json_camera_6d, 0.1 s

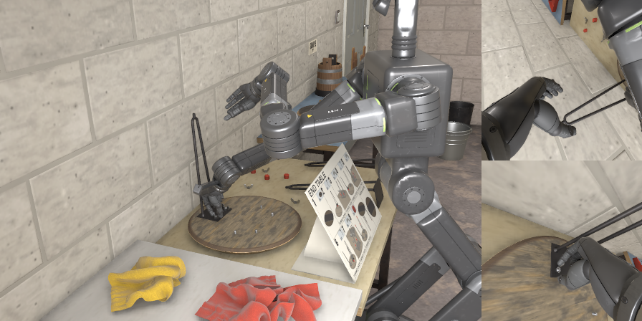R -89 181 1653, 15 88 45, -60 -28 75, 7, tips 4 30 123, 17 59 125, 7 44 66, -10 40 58, -21 40 53. L -34 -147 1577, -79 55 25, -14 22 -96, 81, tips 15 2 124, 21 -95 125, 4 -94 125, -12 -95 122, -28 -96 107. Base. Camera 818, -4 -93 -37
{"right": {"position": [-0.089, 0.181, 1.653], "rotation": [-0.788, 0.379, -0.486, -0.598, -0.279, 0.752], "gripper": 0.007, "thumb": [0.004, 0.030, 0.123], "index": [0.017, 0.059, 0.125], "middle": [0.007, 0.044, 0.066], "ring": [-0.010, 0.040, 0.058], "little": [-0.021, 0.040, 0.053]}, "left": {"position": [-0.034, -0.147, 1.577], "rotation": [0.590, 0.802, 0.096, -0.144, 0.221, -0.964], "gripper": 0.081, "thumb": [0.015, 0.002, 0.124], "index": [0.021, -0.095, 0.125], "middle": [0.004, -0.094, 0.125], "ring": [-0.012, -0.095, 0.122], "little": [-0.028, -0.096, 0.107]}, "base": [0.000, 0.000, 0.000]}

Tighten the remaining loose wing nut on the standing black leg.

{"right": {"position": [-0.088, 0.180, 1.654], "rotation": [-0.851, 0.346, -0.395, -0.501, -0.305, 0.810], "gripper": 0.000, "thumb": [0.015, 0.036, 0.123], "index": [0.016, 0.058, 0.125], "middle": [0.007, 0.045, 0.065], "ring": [-0.010, 0.042, 0.057], "little": [-0.021, 0.041, 0.052]}, "left": {"position": [-0.034, -0.146, 1.576], "rotation": [0.589, 0.802, 0.095, -0.144, 0.221, -0.965], "gripper": 0.081, "thumb": [0.015, 0.002, 0.124], "index": [0.021, -0.095, 0.125], "middle": [0.004, -0.094, 0.125], "ring": [-0.013, -0.096, 0.122], "little": [-0.028, -0.096, 0.107]}, "base": [0.000, 0.000, 0.000]}
